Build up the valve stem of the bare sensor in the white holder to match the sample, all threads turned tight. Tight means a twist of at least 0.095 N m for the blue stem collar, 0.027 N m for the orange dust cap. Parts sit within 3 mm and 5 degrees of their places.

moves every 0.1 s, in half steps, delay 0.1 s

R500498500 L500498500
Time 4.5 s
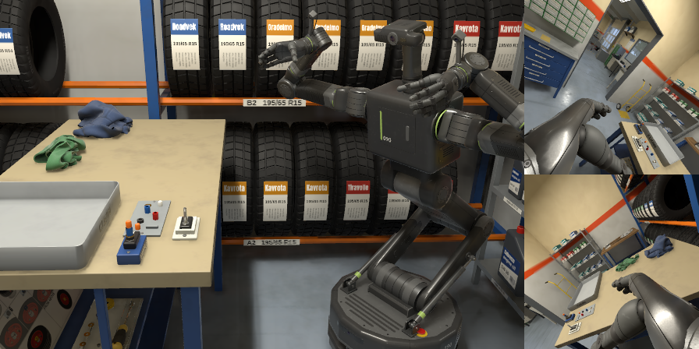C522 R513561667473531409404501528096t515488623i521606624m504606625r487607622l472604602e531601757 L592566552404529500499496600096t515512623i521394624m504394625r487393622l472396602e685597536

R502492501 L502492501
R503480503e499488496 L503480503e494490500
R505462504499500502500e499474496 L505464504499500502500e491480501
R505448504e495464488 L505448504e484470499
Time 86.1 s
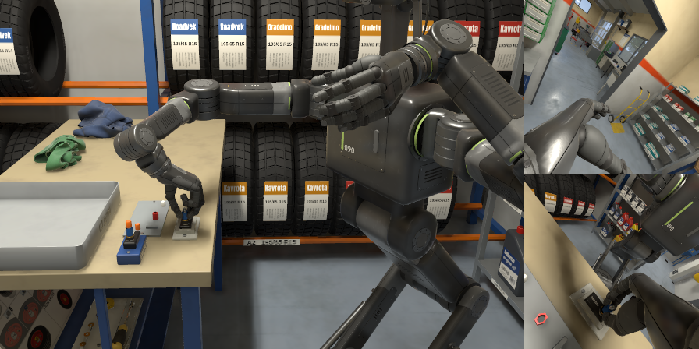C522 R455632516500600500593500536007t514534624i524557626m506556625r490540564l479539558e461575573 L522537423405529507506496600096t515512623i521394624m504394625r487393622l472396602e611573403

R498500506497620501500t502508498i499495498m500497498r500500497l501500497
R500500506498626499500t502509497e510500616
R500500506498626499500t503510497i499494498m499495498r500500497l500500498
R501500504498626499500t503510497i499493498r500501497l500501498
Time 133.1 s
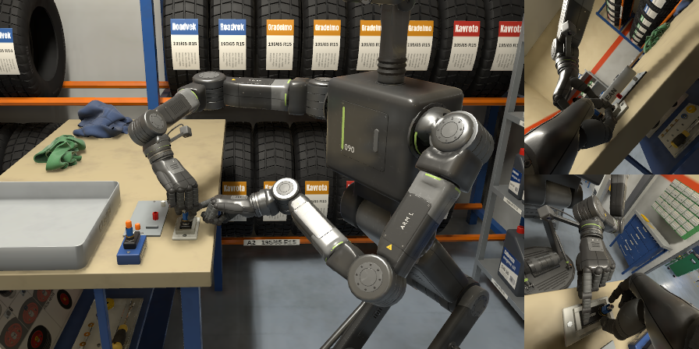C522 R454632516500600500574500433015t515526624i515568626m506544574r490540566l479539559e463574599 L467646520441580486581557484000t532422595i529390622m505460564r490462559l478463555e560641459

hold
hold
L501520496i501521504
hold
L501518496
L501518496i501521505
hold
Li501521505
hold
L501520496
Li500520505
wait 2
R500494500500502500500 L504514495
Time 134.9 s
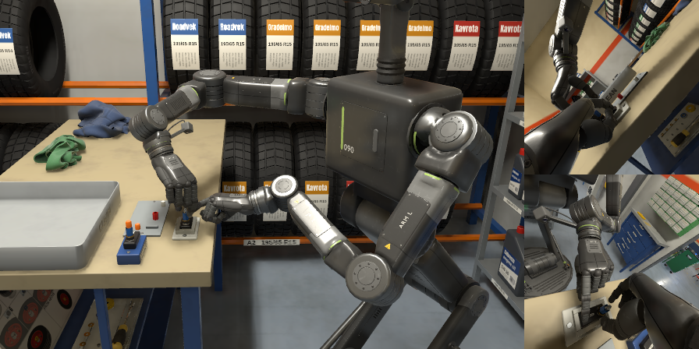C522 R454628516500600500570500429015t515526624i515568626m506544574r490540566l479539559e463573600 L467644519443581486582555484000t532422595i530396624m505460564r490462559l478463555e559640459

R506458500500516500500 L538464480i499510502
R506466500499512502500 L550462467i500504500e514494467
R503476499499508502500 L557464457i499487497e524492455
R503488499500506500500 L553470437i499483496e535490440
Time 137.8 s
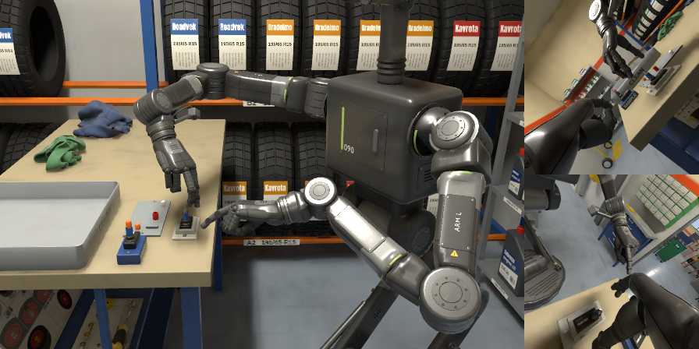C522 R455620516500600500561500421092t515490624i520600626m505595626r490540566l479539559e465568604 L483630477445582485583553483000t532422595i529390622m505460564r490462559l478463555e582627424

hold
Rm500502500
R494500500t500510501i501497500m500493500
R479502502500504500500t500516501i501491500m500488500
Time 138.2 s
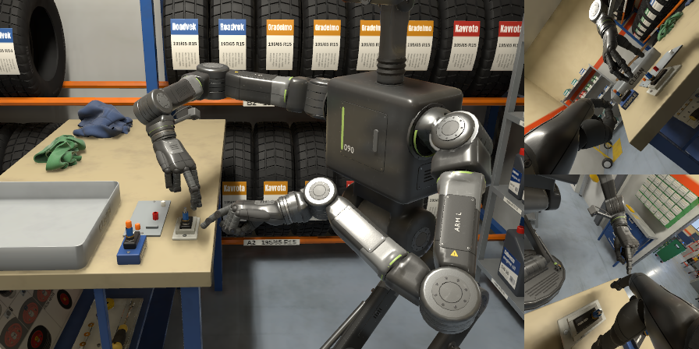C522 R455620516500600500561500421096t515488623i523602626m507606625r490540566l479539559e465568604 L483630477445582485583553483000t532422595i529390622m505460564r490462559l478463555e582627424

R455504503500510500500t500515501m500488500
R428508503500514500500t500512500i500495498m500488500
R408512505500518500500t500513500i500494499m500488500
R400516505500520500500t500514500i500489500m500488500e488506463
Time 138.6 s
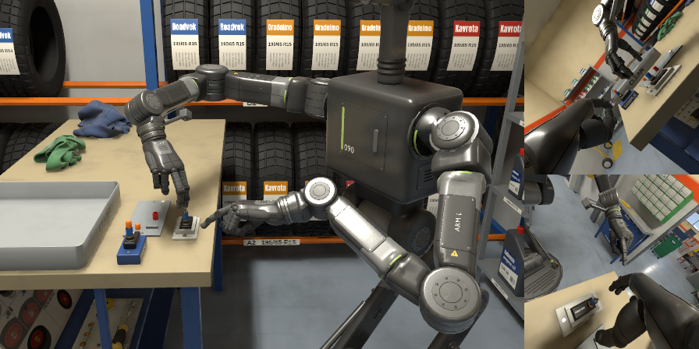C522 R446621517500600500557500418072t515505624i524592626m506592625r490540566l479539559e464570603 L484630477445582485583553483000t532422595i529390622m505460564r490462559l478463555e582627424

R408520505499518502500t500512500i500488500m500488500
R430528503501514503500t500510500i500489500m500488500
R460532502499508502500t500509500i500488500m500488500
R481528500499504502500t500507500i500488500m500490500
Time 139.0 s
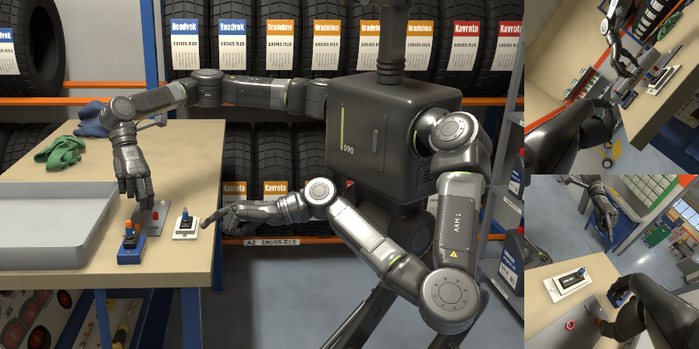C522 R427626518501600500546500411042t515521624i524579625m506576625r490540566l479539559e462572596 L483630477445582485583553483000t532422595i529390622m505460564r490462559l478463555e582627424

R496518501t500502500i500494500m500495500
R502508501t500499500m500499500
Rt501505499i500497499m500497499r500500499
Rt500502500i500497500m500499500r500501500
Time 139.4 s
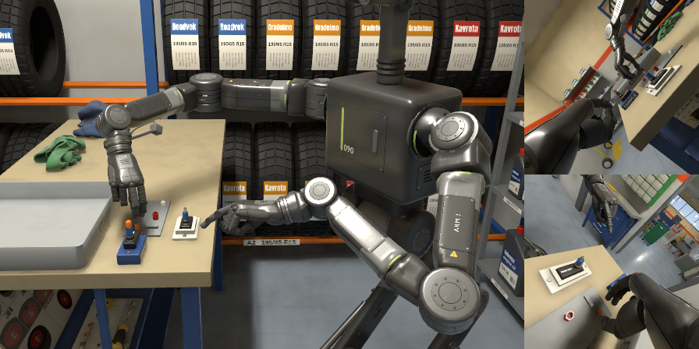C522 R425631518500600500545500410027t515526624i524569626m506567625r490540566l479539559e462574594 L484630477445582485583553483000t532422595i529390622m505460564r490462559l478463555e582627424

Rt500503499m500498499
Rt500507498i499496499m500496499r500500498l500501498
Rt500499500i500499500m500500501r500499500l500500501
Ri500501500m500501501r500500501l500500501
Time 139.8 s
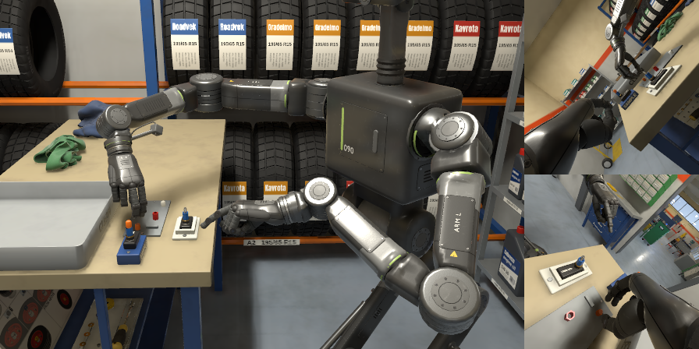C522 R425631518500600500545500410019t515530623i524565625m506564624r490541566l479539559e462575594 L483630477445582485583553483000t532422595i529390622m505460564r490462559l478463555e582627424

Rr500500501
Rm500501500
R503506499
R503516499
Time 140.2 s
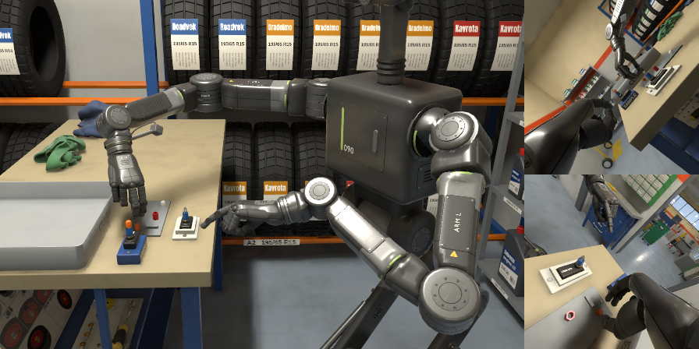C522 R425631518500600500545500410023t515528624i524566625m506565625r490540566l479539560e462575594 L483630477445582485583553483000t532422595i529390622m505460564r490462559l478463555e582627424

R503528499
R503532499
R502532501
R502524501
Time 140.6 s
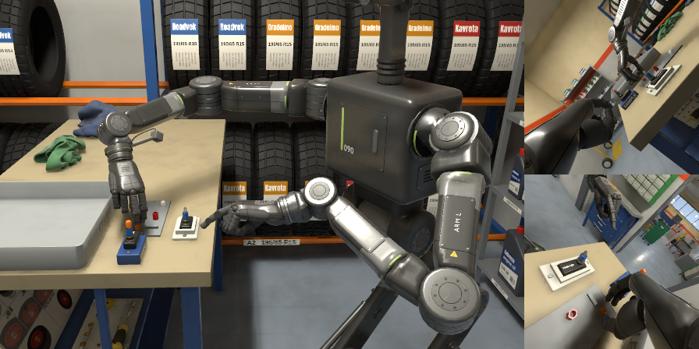C522 R425636518500600500544500410023t515528624i524566625m506566625r490540566l479539560e462577594 L483630477445582485583553483000t532422595i529390622m505460564r490462559l478463555e582627424

R503514499
R503508499e499498496
R503504499
hold
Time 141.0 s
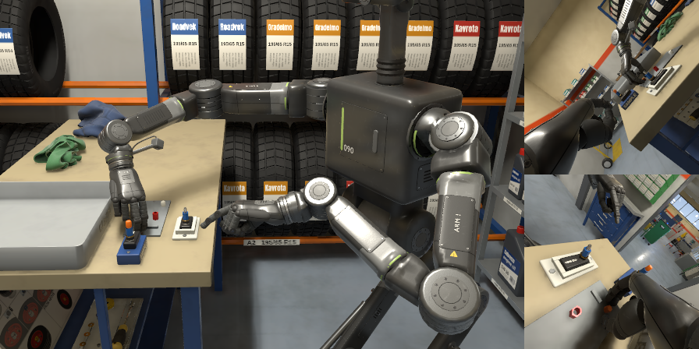C522 R425640518500600500544500410023t515528624i524566625m506566625r490540566l479539560e462579593 L483630477445582485583553483000t532422595i529390622m505460564r490462559l478463555e582627424

hold
Rt500502500i500498500m500497500
Rt500504500i500496500m500495500
Ri500496500m500495500
Rt500504500i500495500m500495500
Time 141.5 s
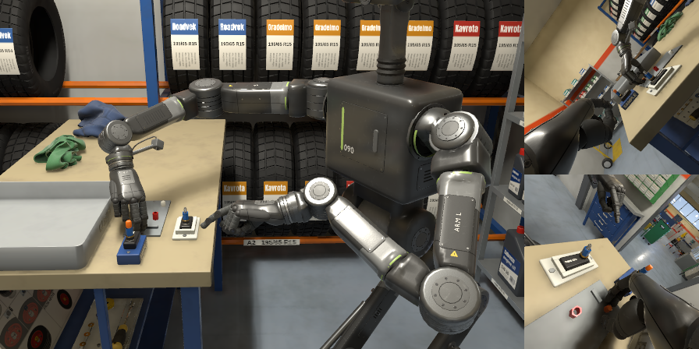C522 R425641518500600500544500410020t515528624i524564625m506563625r490540566l479539560e462578593 L484630477445582485583553483000t532422595i529390622m505460564r490462559l478463555e582627424

Rt500504500i500495500m500495500
Rt500504500i500495500m500495500
Rt500505500i500495500m500495500
Rt500505500i500495500m500495500
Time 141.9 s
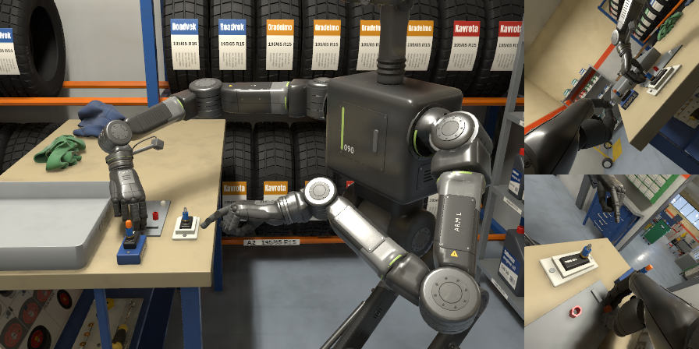C522 R425640518500600500544500410011t515532624i524558625m506557625r490540566l479539560e462578593 L483630477445582485583553483000t532422595i529390622m505460564r490462559l478463555e582627424

Rt500506500i500495500m500495500
Rt500503499i500499499m500499499
Rt501507497i499498498m499498498r500500498l500500498
Ri499498499r500500497l501500497
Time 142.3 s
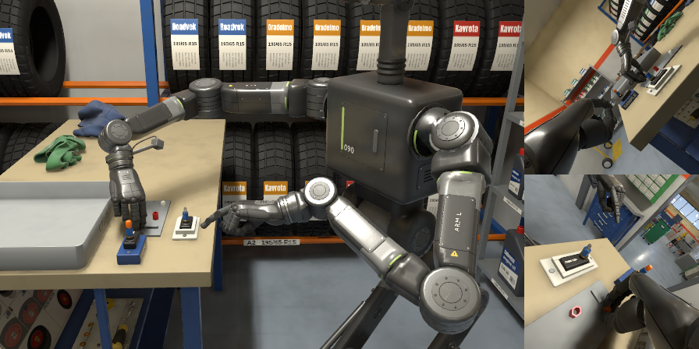C522 R425640518500600500544500410005t515533625i524554626m507553626r490540566l479539560e462578593 L484630477445582485583553483000t532422595i529390622m505460564r490462559l478463555e582627424

Rt501508498i499497499m500497499r500500497
Ri499496499r500500497l501500497
Rr500500497
Rl500501498
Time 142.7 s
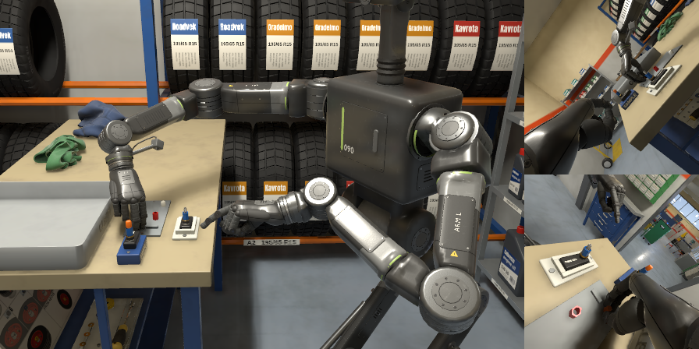C522 R425641518500600500544500410004t515535624i524555625m506553625r490540563l479539557e462578593 L483630477445582485583553483000t532422595i529390622m505460564r490462559l478463555e582627424

hold
Rr500501499l500501499
R504498501
R504494501
R502486501r499501499l500500499
R503474499
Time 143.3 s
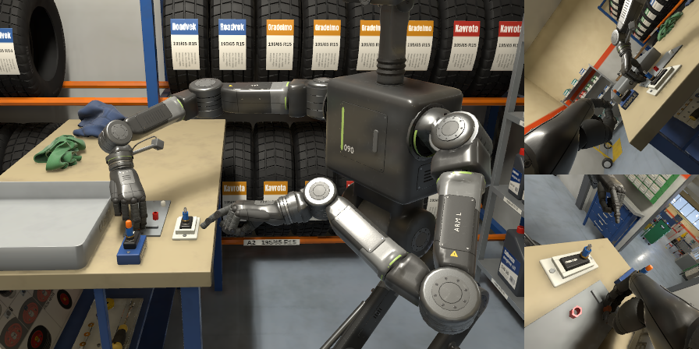C522 R425640518500600500545500410004t515535624i524555625m507553625r490541560l479540554e462578593 L483630477445582485583553483000t532422595i529390622m505460564r490462559l478463555e582627424

R507460498500494500500
R513446498500484500500
R528438498500462500500
R547440498500436500500e494476465
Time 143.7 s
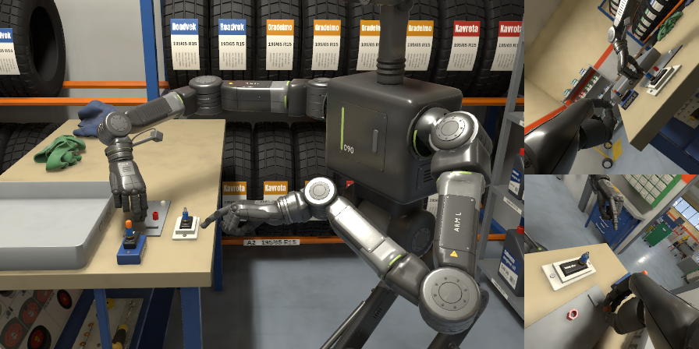C522 R426634518500600500549500413004t515535624i524555625m507553625r490541559l478540553e462576593 L483630477445582485583553483000t532422595i529390622m505460564r490462559l478463555e582627424

R562448496500416500500e493478450
R571460495502402501500e497478443
R575468494502396501500e498482439
R575476494502394501500e499490441
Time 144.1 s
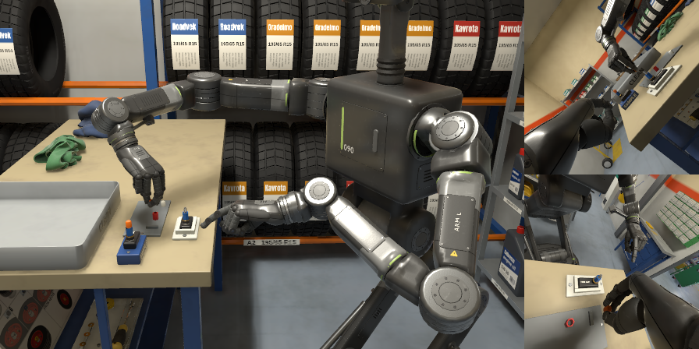C522 R436623517500600499587500450004t515535624i524555625m507553625r490541559l478540553e461571585 L483630477445582485583553483000t532422595i529390622m505460564r490462559l478463555e582627424

R570486497501400498500e499492443
R564496497503410499500e503494457
R551504497503428499500e503494463
R536508499500452500500e501498477
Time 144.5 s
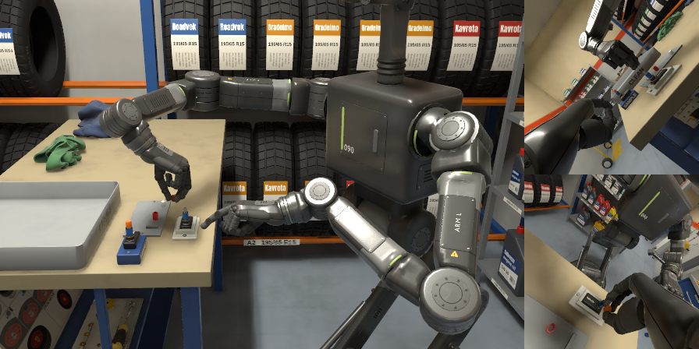C522 R450620516500600500599500517004t515535624i524555625m507553625r490541559l478540553e461569575 L484630477445582485583553483000t532422595i529390622m505460564r490462559l478463555e582627424

R521508500500472500500e502492488
hold
hold
hold
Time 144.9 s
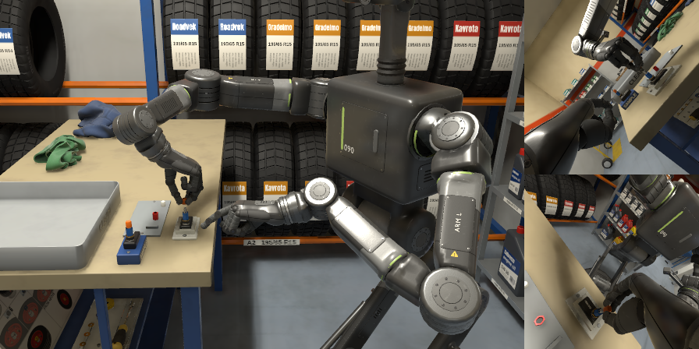C522 R455622516499600500592501540004t515535624i524555625m507553625r490541559l478540553e461568572 L484630477445582485583553483000t532422595i529390622m505460564r490462559l478463555e582627424

hold
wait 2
R504502501
R504508501
R504514501
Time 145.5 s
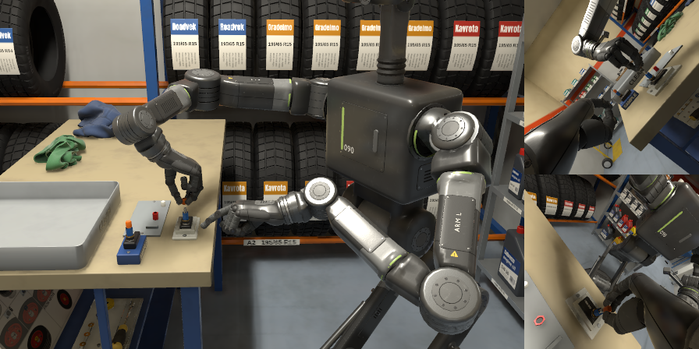C522 R455622516500600500592500540004t515535624i524555625m507553625r490541559l478540553e461568572 L484630477445582485583553483000t532422595i529390622m505460564r490462559l478463555e582627424

R502516501
R502514501
R502512501
R504508501
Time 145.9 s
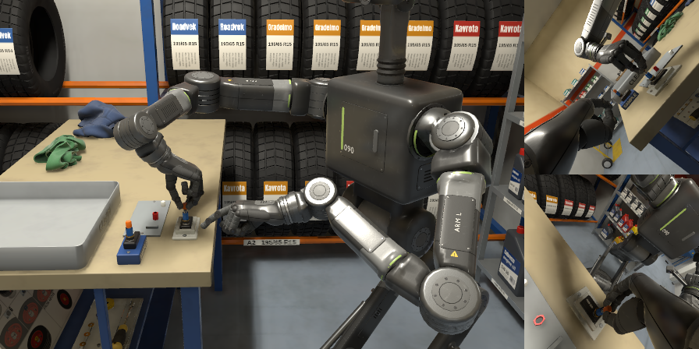C522 R455626516500600500592500540004t515535624i524555625m507553625r490541559l478540553e461570572 L484630477445582485583553483000t532422595i529390622m505460564r490462559l478463555e582627424

R502506501
R502502501
hold
hold
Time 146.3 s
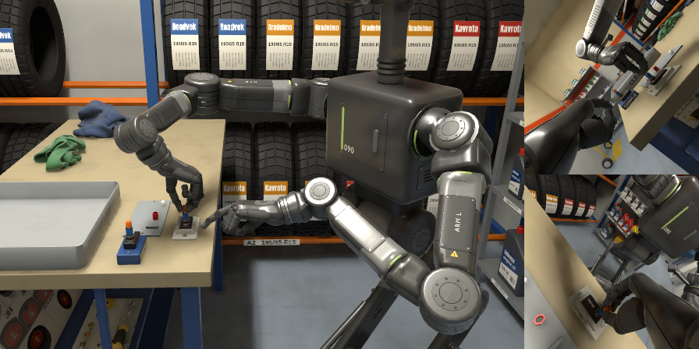C522 R455627516500600500592500540004t515535624i524555625m507553625r490541559l478540553e461571572 L484630477445582485583553483000t532422595i529390622m505460564r490462559l478463555e582627424

R499500502500548500500t501507498i499495498m499497498r500501499
R499500502500596500500t501508498e498504573
R499500504500622500500l500501499
R501498504498626499500i499496499m500497499r500500499e509500614
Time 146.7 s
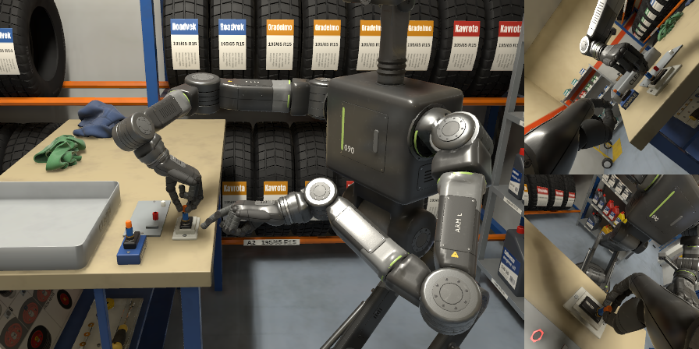C522 R455627516499600500599501510003t515535624i524554625m506552625r490542559l478540553e461571579 L484630477445582485583553483000t532422595i529390622m505460564r490462559l478463555e582627424

R501498503498628499500
R501498503498626499500e527488617
R503500503498622499500
R503500503498612499500e530474580
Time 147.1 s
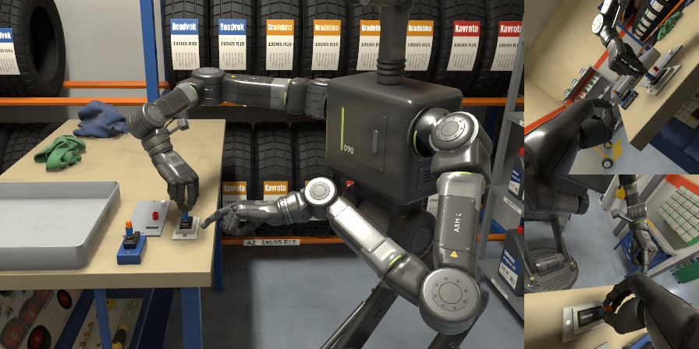C522 R455627516499600501572501430003t514535624i524554625m506553625r490542558l478541552e464570601 L484630477445582485583553483000t532422595i529390622m505460564r490462559l478463555e582627424

R504500501498600499500
R504498501498584499500e523466541
R504498501498576499500
R506500500498574499500
